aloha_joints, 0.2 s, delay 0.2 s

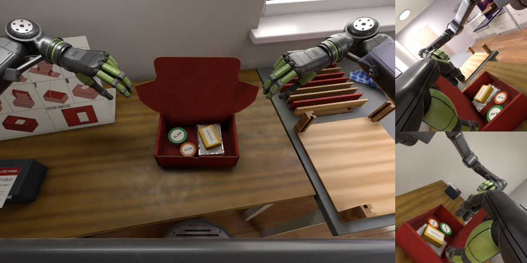R joints 65 49 -60 70 140 -96 -89, 455 -212 1030, -16 49 -86, -32 79 52, 52, tips 15 13 124, 24 80 125, 7 81 125, -10 40 66, -21 39 60. L joints 65 53 -60 76 141 -90 -88, 450 211 1037, -11 -50 -86, 28 81 -51, 70, tips 15 -4 125, 24 -89 125, 6 -89 125, -10 -40 66, -21 -39 60. Torso joints 452. Base. Head 0 57. Camera 92 0 1407, 54 0 -84, 0 -100 0
[1.133, 0.930, -1.054, 1.329, 2.466, -1.565, -1.534, 0.73, 0.015, -0.004, 0.125, 0.024, -0.089, 0.125, 0.006, -0.089, 0.125, -0.010, -0.040, 0.066, -0.021, -0.039, 0.060, 1.139, 0.857, -1.041, 1.223, 2.437, -1.670, -1.555, 0.54, 0.015, 0.013, 0.124, 0.024, 0.080, 0.125, 0.007, 0.081, 0.125, -0.010, 0.040, 0.066, -0.021, 0.039, 0.060, 0.452, 0.000, 0.000, 0.000, -0.002, 0.999]

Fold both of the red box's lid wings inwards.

[1.247, 0.664, -1.051, 0.979, 2.413, -1.753, -1.732, 0.73, 0.015, -0.004, 0.125, 0.024, -0.090, 0.125, 0.006, -0.090, 0.125, -0.010, -0.040, 0.065, -0.021, -0.039, 0.060, 1.276, 0.585, -1.081, 0.840, 2.446, -1.864, -1.714, 0.54, 0.015, 0.013, 0.124, 0.024, 0.080, 0.125, 0.007, 0.081, 0.125, -0.010, 0.040, 0.066, -0.021, 0.039, 0.060, 0.452, 0.000, 0.000, 0.000, -0.002, 0.998]
